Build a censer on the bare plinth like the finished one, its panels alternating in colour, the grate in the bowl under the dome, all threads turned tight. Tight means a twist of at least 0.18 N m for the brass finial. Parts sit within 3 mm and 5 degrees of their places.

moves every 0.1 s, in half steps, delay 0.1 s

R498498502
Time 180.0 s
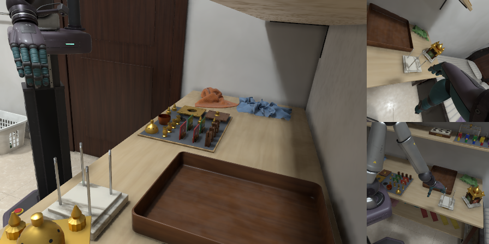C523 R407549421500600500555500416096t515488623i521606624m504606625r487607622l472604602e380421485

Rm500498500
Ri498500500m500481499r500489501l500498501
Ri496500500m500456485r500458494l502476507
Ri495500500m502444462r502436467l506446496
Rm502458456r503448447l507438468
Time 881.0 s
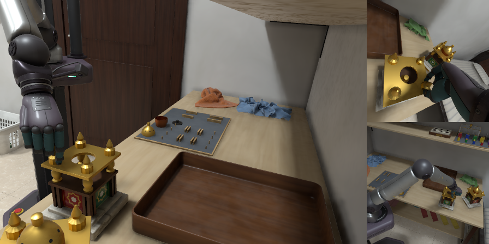C523 R436581374500600500555500416009t511530624i518563625m507544571r490540564l478540556e370476448

Rt504499500i497501500
Rt503496500i499504500
Rt501495500i499505500
Rt497496500i503503500
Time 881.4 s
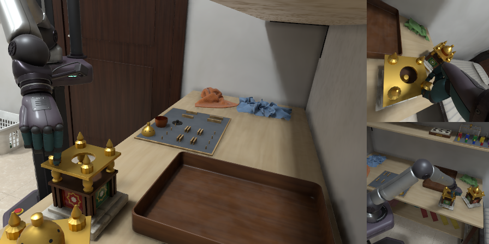C523 R436581374500600500555500416014t515527624i515567625m507544571r490540564l478540556e370476448

Rt491500500i508500500
Rt486504500i513496500
Rt487507500i513493500
Rt493508499i507492499
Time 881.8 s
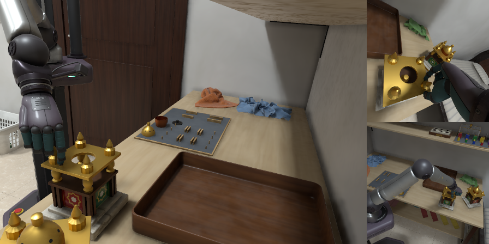C523 R436581374500600500555500416011t502528624i528565626m507544571r490540564l478540556e370476448

Rt502511499i499490498
Rt509513499i494488497
Rt510512498i494488496
Rt510507499i495491497
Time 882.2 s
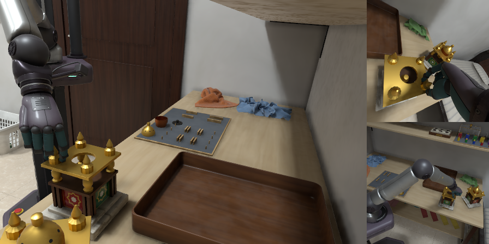C523 R436581374500600500555500416000t502536624i528558625m507544571r490540564l478540556e370476448

Rt510507499i494492497
Rt511507498
Rt512507498i494492496
Rt513508497i494492496
Rt513509497i494491496
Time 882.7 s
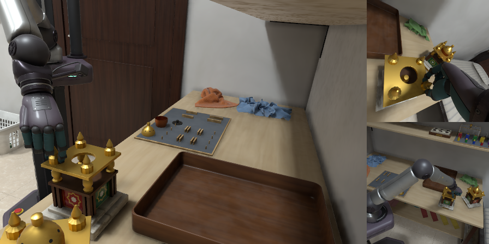C523 R436581374500600500555500416003t504534624i525559625m507544571r490540564l478540556e370476448

Rt513510497i494490496
Rt513511497
hold
Rt508496500i498503500
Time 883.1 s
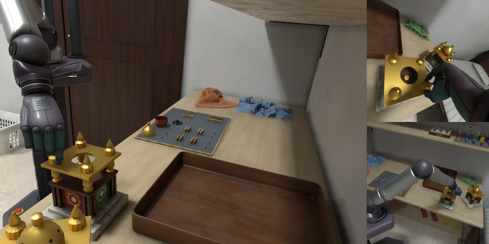C523 R436581374500600500555500416007t508531624i517562625m507544571r490540564l478540556e370476448

Rt507494500i498506500
Rt504495500i500505500
Rt495498500i506502500
Rt488503500i512497500
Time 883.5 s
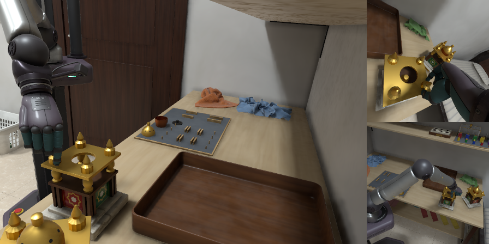C523 R435581374500600500555500416015t515526624i516567625m507544571r490540564l478540556e370476448

Rt486506500i514494500
Rt490508500i509493500
Rt498509500i502492499
Rt506512499i495489497
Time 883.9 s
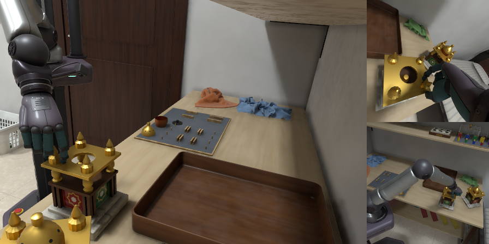C523 R436581374500600500555500416008t500530624i530563625m507544571r490540564l478540556e370476448

Rt510513498i493487496
Rt511507499i495491497
Ri495492497
Rt511506499i494492497
Rt512507499
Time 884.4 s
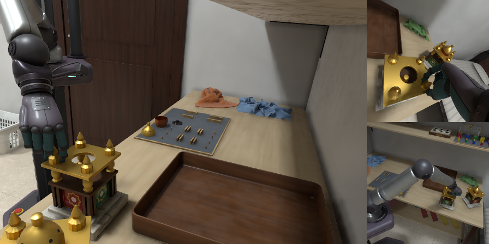C523 R436581374500600500555500416001t502535623i527558625m507544571r490540564l478540556e370476448

Rt514507498i494492496
Rt515508497i494491496
Rt515508497i494490496
Rt514509497i495489496
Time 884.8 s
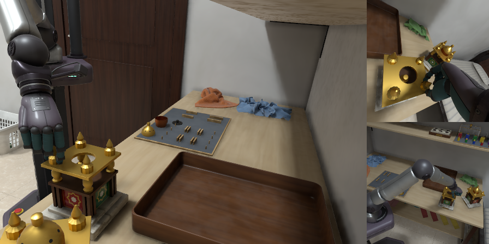C523 R435582374500600500555500416004t504534623i522561625m507544571r490540564l478540556e370476448

Rt514509498
Rt511508498i499491497
Rt508501500i499498499
Rt508493501i499505500
